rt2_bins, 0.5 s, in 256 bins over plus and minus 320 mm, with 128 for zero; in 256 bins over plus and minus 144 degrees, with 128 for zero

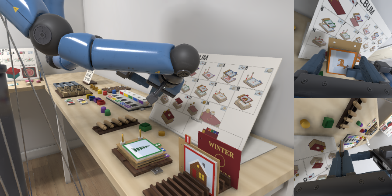R 532 16 147, -42 73 -54, -85 -11 51, 7. L 508 76 183, 85 11 -51, 42 -73 54, 88. Base. Camera 632 -674 317, -18 95 -26, 98 18 -2

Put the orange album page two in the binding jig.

0 128 128 128 128 128 128 244 131 128 127 128 128 128 15 128 128 128
